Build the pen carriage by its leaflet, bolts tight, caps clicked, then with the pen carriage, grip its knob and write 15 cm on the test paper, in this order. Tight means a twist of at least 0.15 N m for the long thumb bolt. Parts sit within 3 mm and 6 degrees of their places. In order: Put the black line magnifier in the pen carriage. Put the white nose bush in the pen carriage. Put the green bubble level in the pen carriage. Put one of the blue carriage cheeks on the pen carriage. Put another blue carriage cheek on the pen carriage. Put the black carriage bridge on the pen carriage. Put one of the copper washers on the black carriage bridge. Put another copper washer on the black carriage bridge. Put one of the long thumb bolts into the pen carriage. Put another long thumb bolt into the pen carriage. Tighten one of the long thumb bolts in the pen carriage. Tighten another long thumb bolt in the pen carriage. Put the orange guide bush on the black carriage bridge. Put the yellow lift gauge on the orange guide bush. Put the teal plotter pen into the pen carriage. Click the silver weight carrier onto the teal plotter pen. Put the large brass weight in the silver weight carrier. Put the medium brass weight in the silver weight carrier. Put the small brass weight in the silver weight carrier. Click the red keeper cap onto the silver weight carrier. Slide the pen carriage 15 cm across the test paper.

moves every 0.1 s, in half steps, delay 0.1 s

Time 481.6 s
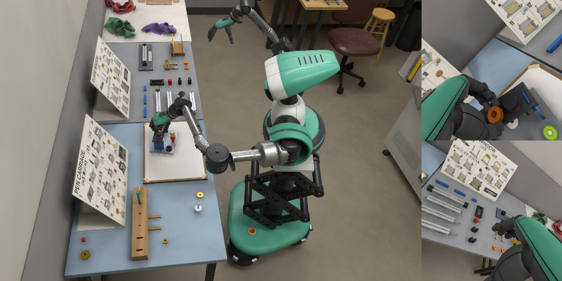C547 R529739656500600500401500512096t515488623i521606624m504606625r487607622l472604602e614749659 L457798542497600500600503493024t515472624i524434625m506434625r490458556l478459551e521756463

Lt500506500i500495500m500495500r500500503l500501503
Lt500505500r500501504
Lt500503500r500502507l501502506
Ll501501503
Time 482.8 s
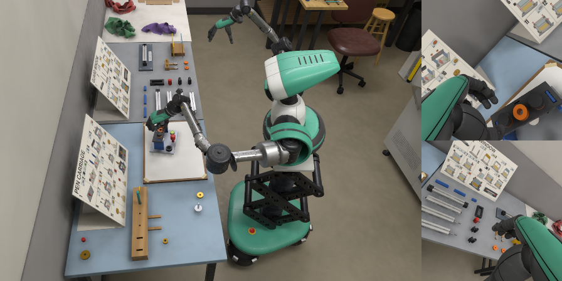C547 R529740656500600500401500512096t515488623i521606624m504606625r487607622l472604602e614749659 L454789529497600494600503497031t515475624i524429625m506429625r490459566l479461559e523751455

L478500390489494499500t500497500i500504500m500504500e520498443
L478504390490492498500t500499500i500501500m500501500e523500444
L479508392490492498500t500494499i500502500m500502500r500500499l500499499e524500448
L478508390489492499500t500501500i500500501m500500501r500501500l500499500
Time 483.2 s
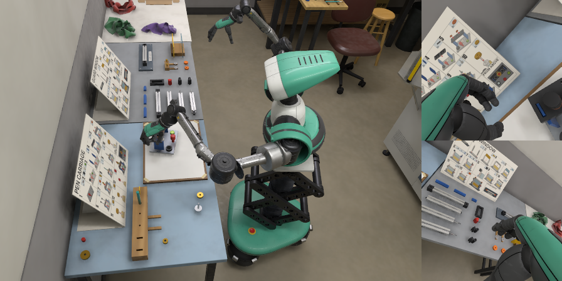C547 R529739656500600500401500512096t515488623i521606624m504606625r487607622l472604602e614749659 L450789506499599487600501502025t515473624i524433625m506433625r490459566l479461559e528750443

L479512392489494499500t500497500i500502500m500502500
L481518391490494498500t500501501i500502500r500500501l500500501
L479520392490492498500t500498500i500503499m500502499
L479522392489492499500t501493498i499505499m500504499r500499498l500500498e521502466
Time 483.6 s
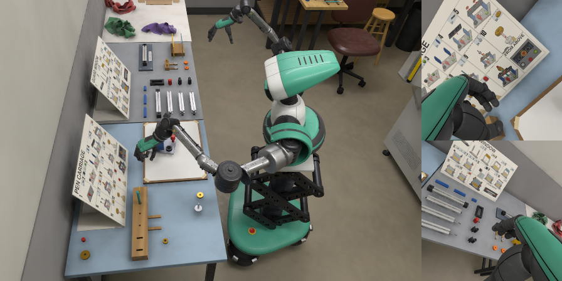C547 R529739656500600500401500512096t515488623i521606624m504606625r487607622l472604602e614749659 L447792484501598481600500507021t515471624i524435625m506434625r490460566l479461560e533752435

L480522399489492499500t500499500i500501500m501500500r500500499l501500500e521500472
L483522409490494498500t500496499i500502500m500501500l500500499
L486518431493494498500t499503501i500499501m500500501r500500501l500500501
L491520452t500498500i500501500m500502500
